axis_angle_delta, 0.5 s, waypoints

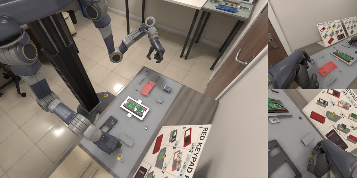R 492 -225 -2, 2 -6 -100, 96 27 0, 6, tips 18 31 106, 18 61 107, 6 44 66, -10 41 60, -21 40 55. L 410 296 137, 8 -53 -85, -96 19 -20, 27, tips 16 -18 107, 16 -76 107, 6 -43 74, -10 -41 66, -21 -40 60. Base. Camera 685 -276 736, -34 45 -82, 81 58 -2

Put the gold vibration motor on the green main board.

right position: 0.0 0.0 1.1; gripper: 0.8; thumb: 0.0 -0.2 0.1; index: 0.0 0.1 0.0; middle: 0.0 -0.1 0.7; ring: 0.0 0.0 0.4; little: 0.0 0.0 0.3
left position: 0.0 0.0 0.0; gripper: 2.7; thumb: 0.0 0.0 0.0; index: 0.0 0.0 0.0; middle: 0.0 0.0 0.0; little: 0.0 0.0 -0.1
base: 0.0 0.0 0.0
